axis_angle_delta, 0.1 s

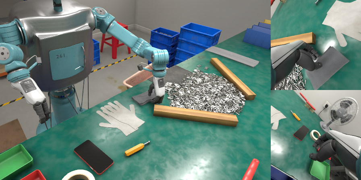R 519 -301 151, 0 1 -100, 100 0 0, 26, tips 15 26 124, 21 67 125, 4 67 125. L 598 204 27, -47 12 -88, -85 21 48, 21, tips 15 -29 124, 21 -66 126, 4 -65 125. Camera 1097 -456 640, -56 60 -57, 70 71 6

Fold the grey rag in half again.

right position: 0.0 0.0 0.0; gripper: 2.6; thumb: 0.0 0.1 0.0; index: 0.0 0.0 0.0; middle: 0.0 0.0 0.0
left position: 0.4 0.0 1.9; rotation: -0.22 -0.84 0.49 5.1; gripper: 2.7; thumb: 0.0 0.3 0.0; index: 0.0 -0.2 0.0; middle: 0.0 -0.3 0.0
